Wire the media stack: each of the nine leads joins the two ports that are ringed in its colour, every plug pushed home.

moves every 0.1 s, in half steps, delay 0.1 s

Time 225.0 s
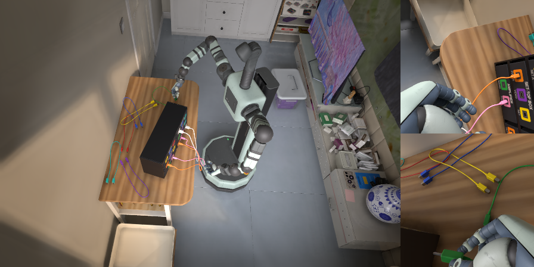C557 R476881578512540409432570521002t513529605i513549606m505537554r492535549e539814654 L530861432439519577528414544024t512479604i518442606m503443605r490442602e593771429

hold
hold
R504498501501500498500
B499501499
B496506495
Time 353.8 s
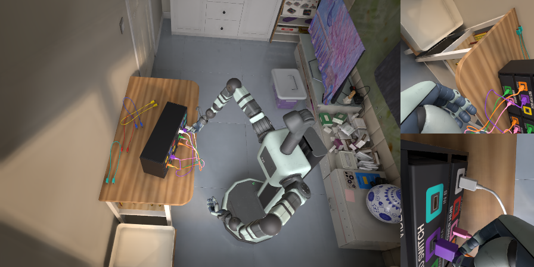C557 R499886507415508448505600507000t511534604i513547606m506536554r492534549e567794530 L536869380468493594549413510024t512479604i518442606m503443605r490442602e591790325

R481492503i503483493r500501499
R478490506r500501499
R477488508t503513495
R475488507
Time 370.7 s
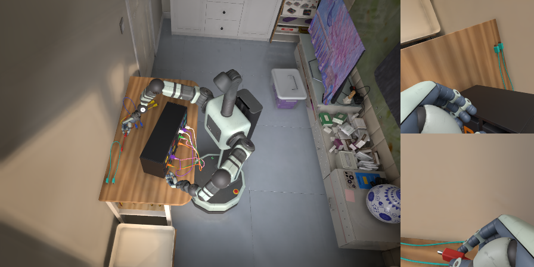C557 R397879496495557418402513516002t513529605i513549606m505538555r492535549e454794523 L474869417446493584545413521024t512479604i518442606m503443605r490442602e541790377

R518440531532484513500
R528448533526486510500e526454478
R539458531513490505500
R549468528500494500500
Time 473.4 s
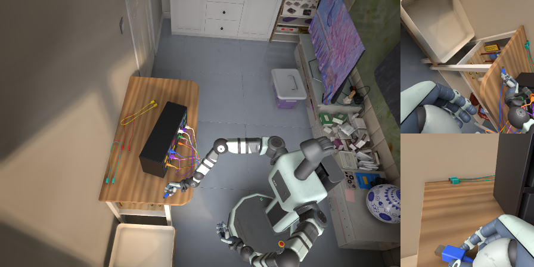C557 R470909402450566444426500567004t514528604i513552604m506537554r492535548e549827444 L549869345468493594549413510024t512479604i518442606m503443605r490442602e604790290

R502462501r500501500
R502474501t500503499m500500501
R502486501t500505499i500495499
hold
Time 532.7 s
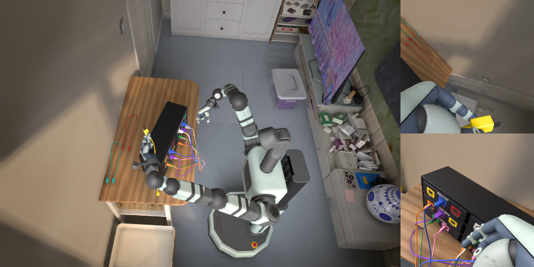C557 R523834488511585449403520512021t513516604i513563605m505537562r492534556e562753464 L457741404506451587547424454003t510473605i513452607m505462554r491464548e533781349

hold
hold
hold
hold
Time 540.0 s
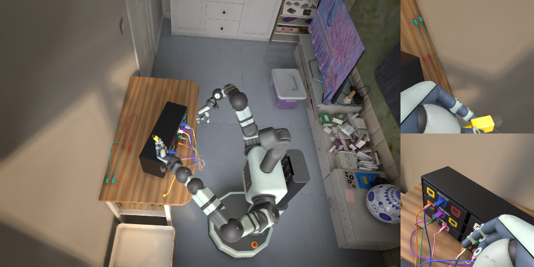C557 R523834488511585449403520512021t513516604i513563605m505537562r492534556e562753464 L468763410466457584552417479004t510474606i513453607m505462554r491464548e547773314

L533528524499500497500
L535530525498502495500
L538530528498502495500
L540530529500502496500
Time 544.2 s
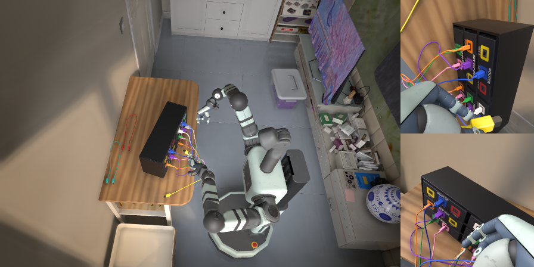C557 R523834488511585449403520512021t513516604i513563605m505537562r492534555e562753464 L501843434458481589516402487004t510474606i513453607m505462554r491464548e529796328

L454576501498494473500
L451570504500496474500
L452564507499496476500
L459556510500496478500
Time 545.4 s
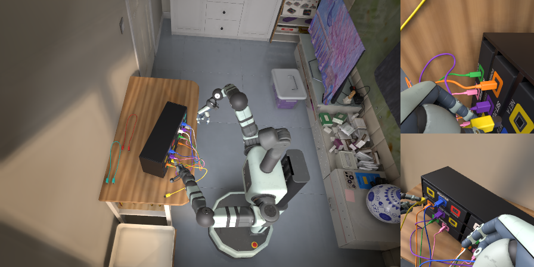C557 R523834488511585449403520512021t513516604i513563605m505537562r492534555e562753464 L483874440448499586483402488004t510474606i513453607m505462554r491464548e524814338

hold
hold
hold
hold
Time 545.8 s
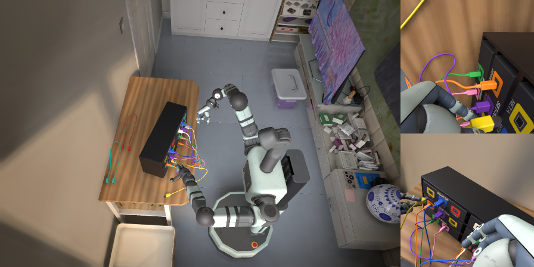C557 R523834488511585449403520512021t513516604i513563605m505537562r492534556e562753464 L483874440449499586483402488004t510474606i513453607m505462554r491464548e524814339

hold
L499496497
L497494497497502501500
L493492495
L491490496496502500500
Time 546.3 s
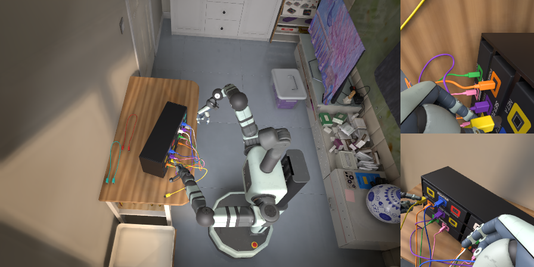C557 R523834488511585449403520512021t513516604i513563605m505537562r492534556e562753464 L482873439449500586483402489004t510474606i513453607m505462554r491464548e524813339

L488490497495502502500
L488490497495502502500
L491492496
L495492496499502502500
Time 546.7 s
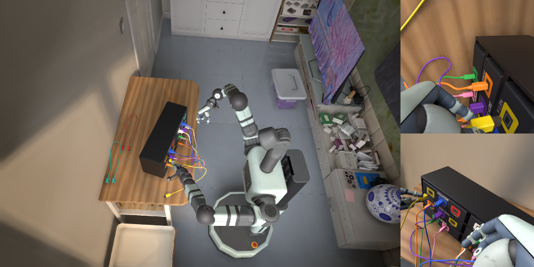C557 R523834488511585449403520512021t513516604i513563605m505537562r492534556e562753464 L479872439450502587483402493004t510474606i513453607m505462554r491464548e524811340

L499496497
hold
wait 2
L501498498
L499500497500502500500
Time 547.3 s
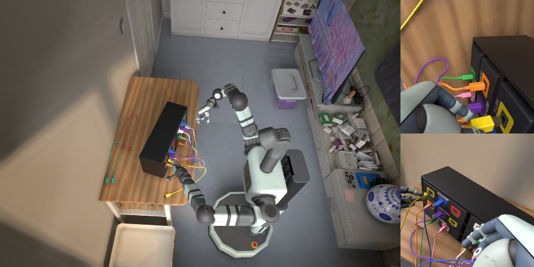C557 R523834488511585449403520512021t513516604i513563605m505537562r492534556e562753464 L479871439451502587484401493004t510474606i513453607m505462554r491464548e524811340

L498500499
L497498501500502500500
L496498500
L496498499
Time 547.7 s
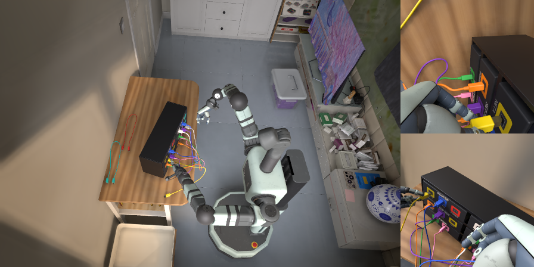C557 R523834488511585449403520512021t513516604i513563605m505537562r492534556e562753464 L478872439452502588484402494004t510474606i513453607m505462554r491464548e524811340

L498498499
hold
hold
hold
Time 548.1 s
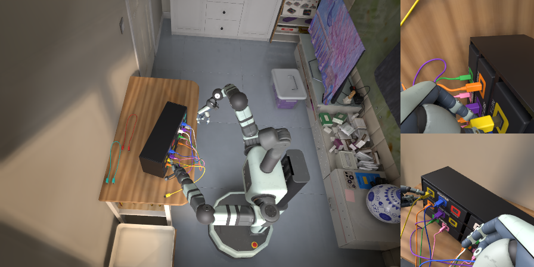C557 R523834488511585449403520512021t513516604i513563605m505537562r492534556e562753464 L477871440452502588484402494004t510474606i513453607m505462554r491464548e524811341

hold
L498498499
hold
Lt504486496i502513496
Lt504484496i503515495
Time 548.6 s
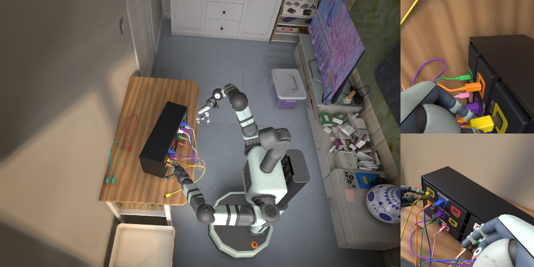C557 R523834488511585449403520512021t513516604i513563605m505537562r492534556e562753464 L477871440452502588484402494004t510474606i513453607m505462554r491464548e524812341

Lt504483495i503517494m500500499
Lt504481494i503518493r500500499
Lt504480493i502520492
Lt505479493i503521492
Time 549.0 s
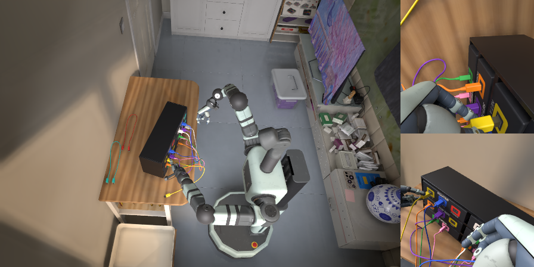C557 R523834488511585449403520512021t513516604i513563605m505537562r492534556e562753464 L477872440452502588484402494003t510473606i514453607m505462553r491464547e524812341

hold
L498498499
Lt505481494i503519493
L496498500t506480493i504520492
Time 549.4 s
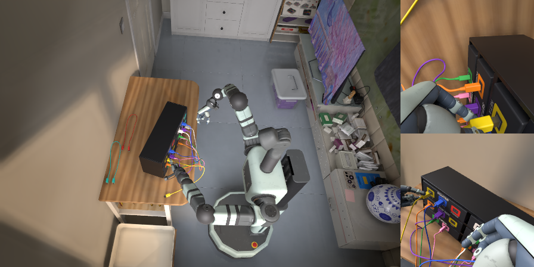C557 R523834488511585449403520512021t513516604i513563605m505537562r492534555e562753464 L477872440452502588484402494003t509473605i513453606m505462553r491464547e524812341

L493498501t506479493
L489496500i503521492
L491496501i504521492
L489494500
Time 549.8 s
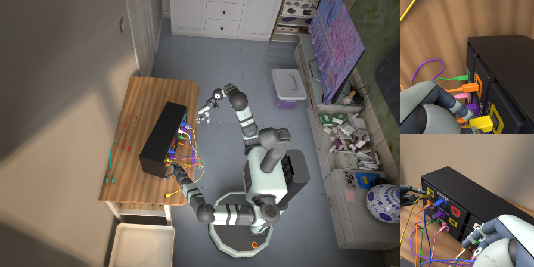C557 R523834488511585449403520512021t513516604i513563605m505537562r492534556e562753464 L475871440453502588484402494003t509473605i513453607m505462553r491464547e524812342

L489494500
hold
hold
L496496499t504489497i502511497
L501494498t501500500i500499500
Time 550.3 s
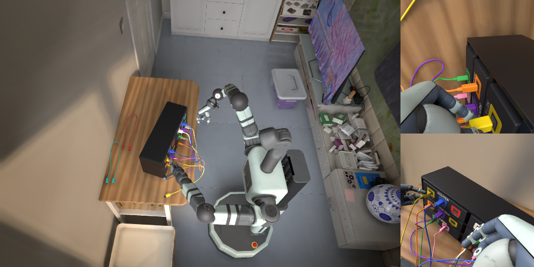C557 R523834488511585449403520512021t513516604i513563605m505537562r492534556e562753464 L475871440453503588483402494003t509473605i513453606m505462553r491464547e524812342

L501494498t500501500
L501496498i500499500
L508496497t500501500i500499500
L517494496i500498500
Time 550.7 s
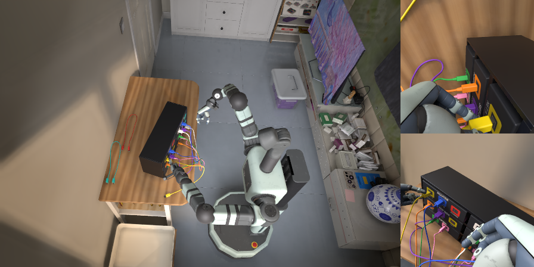C557 R523834488511585449403520512021t513516604i513563605m505537562r492534556e562753464 L475871440452502588484402494005t509475606i513451607m505462553r491464547e524812342

L524494495t501504499i499494499
L524494495t502505499i498490498m500501504r500501504
Lt503507499i499488495
Lt503503500i500492498m500501507r500501504
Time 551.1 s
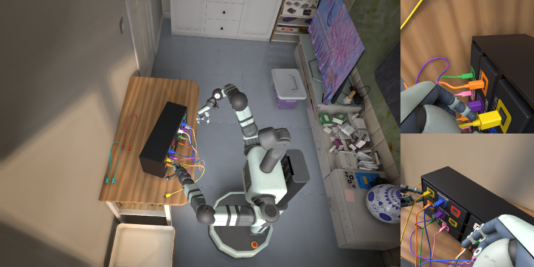C557 R523834488511585449403520512021t513516604i513563605m505537562r492534556e562753464 L479870439452502588484401493011t510478605i513446606m505463555r491465549e524810340

Lt502500500i500498500r500501505
Lt501498500i500502502m500500505
Lm500500502r500501504
Lm500500502
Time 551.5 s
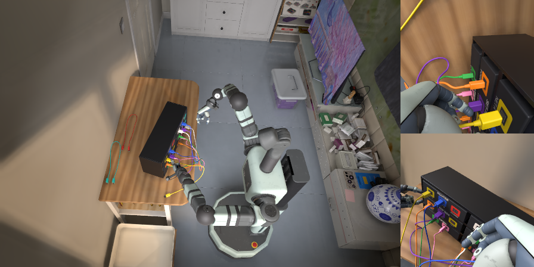C557 R523834488511585449403520512021t513516604i513563605m505537562r492534555e562753464 L479870439452502588484402494015t512480605i512441605m505464561r491466554e524810340

Lt500499500
Li500501500
L503498499495500507500t500496500i500504500
L504500501487500521500t500495500i500505500
L503500503485500526500t500495500i500506500
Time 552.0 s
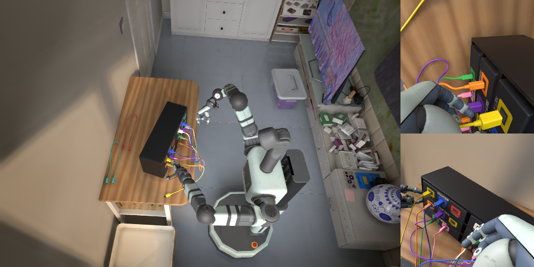C557 R523834488511585449403520512021t513516604i513563605m505537562r492534556e562753464 L479870439452502588488401496011t512477605i513444606m505464562r491466556e524810340

L503498503489500522500t500495500i500506500
L502498501495500513500t500495500i501506500
Lt500495500i501506500
Lt500495500i501506500
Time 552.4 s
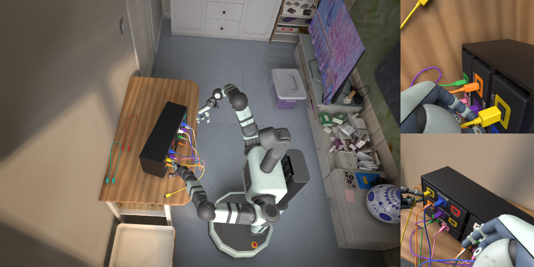C557 R523834488511585449403520512021t513516604i513563605m505537562r492534556e562753464 L479871440452502588502400503002t513471605i513451606m505464562r491466556e524807343

Lt500495500i501506500
Lt500495500i501507499
Lt500497499i500505498
Lt501490497i502512496m500500499r500500499
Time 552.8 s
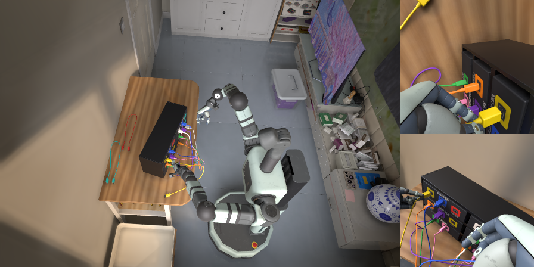C557 R523834488511585449403520512021t513516604i513563605m505537562r492534556e562753464 L479871440452502588502400503000t512468605i514454606m505464562r491466556e524807343

L501498498500500500500t502484494i503517493m500500497r500500497
L501498498
Lt501488496i501510496m500500497
Lt501487496i502511496m500500497r500500498
Lt501485495i502513495r500500498
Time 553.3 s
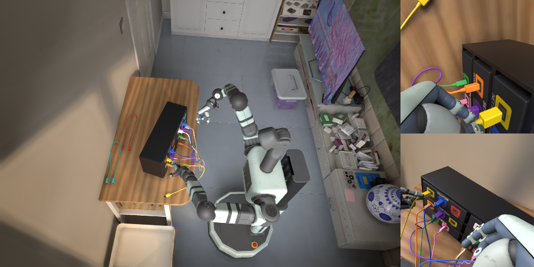C557 R523834488511585449403520512021t513516604i513563605m505537562r492534556e562753464 L479871440452502588501400503000t512468605i514457605m505464559r491466553e524807343

Lt501489496i502511496m500500497r500500498
Lt501488496i501513495r500500498
Lm500500497r500500498
Lt502486495i503514494r500499498
Lt502484494i503516493m500500498r500499498
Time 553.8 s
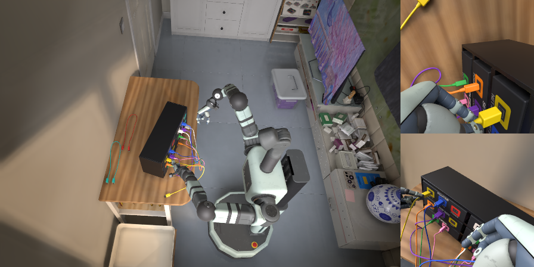C557 R523834488511585449403520512021t513516604i513563605m505537562r492534556e562753464 L479871440452502588501400503000t512467605i514456606m505464555r491466550e524807343

L498502499502500501500m500499498
L493506501506500502500r500499498
L490502503t502484494i503516493
L487496501
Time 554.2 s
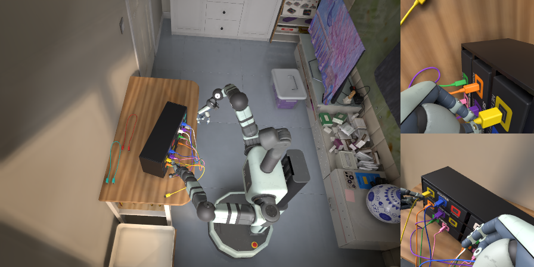C557 R523834488511585449403520512021t513516604i513563605m505537562r492534555e562753464 L479872440452500588502400501000t511466604i514458605m505463553r491465547e524809343

L484494502
L481494503
L478492502
L478492502
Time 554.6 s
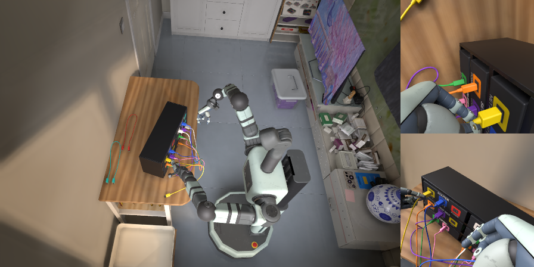C557 R524834488511585449403519512021t513516604i513563605m505537562r492534556e562753464 L478871441453500588502400501000t510465604i514458605m505463553r491465547e524810344

hold
hold
hold
L488496497
L495498496
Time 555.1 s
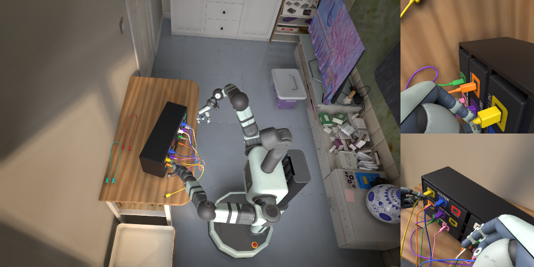C557 R524834488511585449403519512021t513516604i513563605m505537562r492534556e562753464 L478871441453501588501400501000t510465604i514458605m505463553r491465547e524810345

L500498496
L503498493
L505500493
L506500491
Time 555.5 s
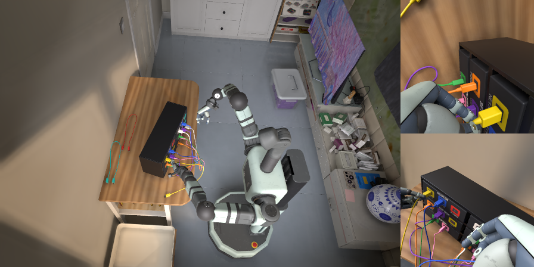C557 R523834488511585449403520512021t513516604i513563605m505537562r492534556e562753464 L478871441452500588502400501000t510465604i514458605m505463553r491465547e524809344

hold
L505498493
hold
hold
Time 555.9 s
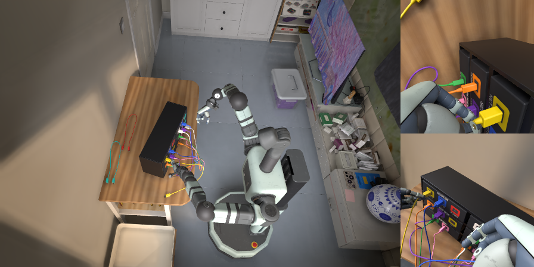C557 R523834488511585449403520512021t513516604i513563605m505537562r492534556e562753464 L478871441452500588502400501000t510465604i514458605m505463553r491465547e524809343

Lt503489496i502512495m500500501r500499501
Lt503499499i500501499m500501504r500501504
Lt503512500i499488500m500500505r500503506
Lt502516500i498483500m500502507r500502506
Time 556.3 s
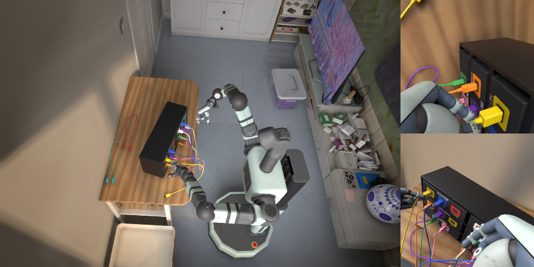C557 R523834488511585449403520512021t513516604i513563605m505537562r492534555e562753464 L478871441452500588502400501000t511465604i515458605m505463554r491464548e524809343

Lt502516500i499483500r500500505
Lt500509500i499490500r500499503
Lt500503500i500497500m500500502r500500502
Lm500499501
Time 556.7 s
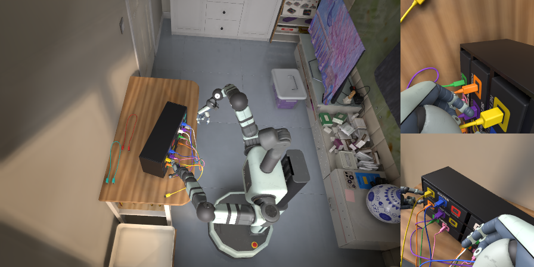C557 R523834487511585449403520512021t513516604i513563605m505537562r492534556e562753464 L478871440452500588502400501015t513481604i513441605m505465561r491466555e524809343

L505500498
L507498494m500499501
L509496489
L516492481
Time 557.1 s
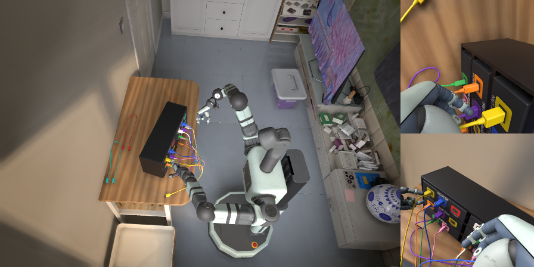C557 R523834488511585449403520512021t513516604i513563605m505537562r492534556e562753464 L479872440452500588502400501016t513481604i513441605m505464562r491466556e524809343

L528488468
L536482454497500501500
L538480442489500500500
L536482433481498499500
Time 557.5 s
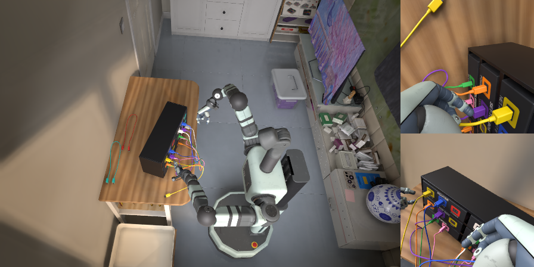C557 R523834488511585449403520512021t513516604i513563605m505537562r492534555e562753464 L484869434452500588503400502016t513481604i513441605m505464562r491466556e525806336

L522486429471496497500
L508492426458496496500
L497498423450496495500
L486508423447496494500
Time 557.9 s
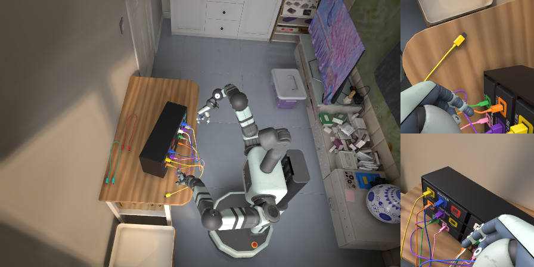C557 R523834488511585449403520512021t513516604i513563605m505537562r492534556e562753464 L489867418450520585501403524016t513481604i513441605m505464562r491466556e529793331

L479514429448498494500
L480516438455500495500
L481516451465500495500
L487514467475500497500
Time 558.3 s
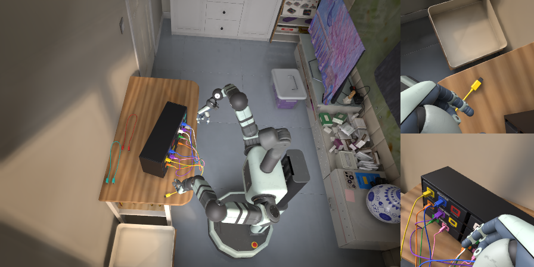C557 R523834488511585449403520512021t513516604i513563605m505537562r492534555e562753464 L484871402451552570497419558016t513481604i513441605m505464562r491466556e533783338

L493508480486500498500
hold
hold
hold
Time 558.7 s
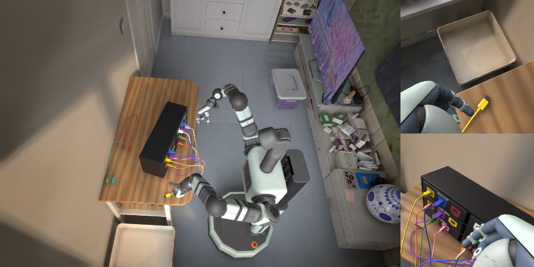C557 R523834488511585449403520512021t513516604i513563605m505537562r492534555e562753464 L482873397452561563495426568016t513481604i513441605m505464562r491466556e533783342

hold
hold
L504500500
hold
L503498499
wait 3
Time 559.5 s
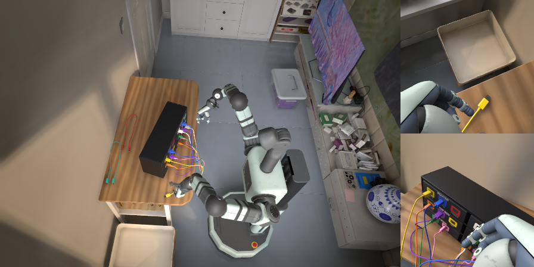C557 R523834488511585449403520512021t513516604i513563605m505537562r492534556e562753464 L482874397452561563495426567016t513481604i513441605m505464562r491466556e533783342

L501498496
L502498494 B500499499
L502500490 B499498499
L502500490 B499497498
L502498490500498500500 B499497498
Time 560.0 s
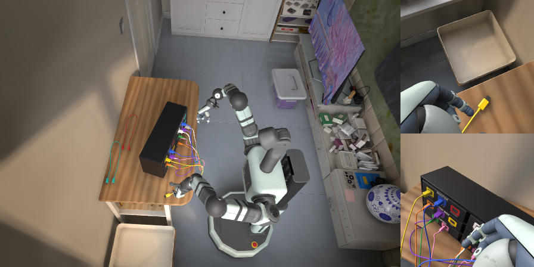C557 R523834488511585449403520512021t513516604i513563605m505537562r492534556e563753464 L482874397452561563495426567016t513481604i513441605m505464562r491466556e533783341

L499498487 B499497497
L498500484 B499496497
L500498483 B499495497
L499498480500498500500 B499495497
